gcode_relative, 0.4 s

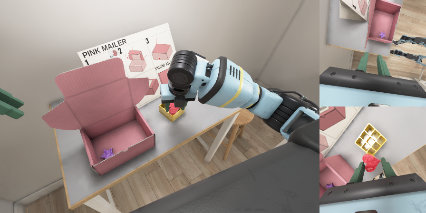R 500 -224 911, 18 -6 -98, -26 -97 1, 48. L 500 196 1085, 5 -30 -95, -99 -16 0, 26. Base. Camera 159 -28 1363, 61 -24 -76, -36 -93 0

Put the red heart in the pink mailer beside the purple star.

T1 G91 G1 X3.2 Y110.8 Z22.6 A-0.1 B0.0 C8.2 S37.9
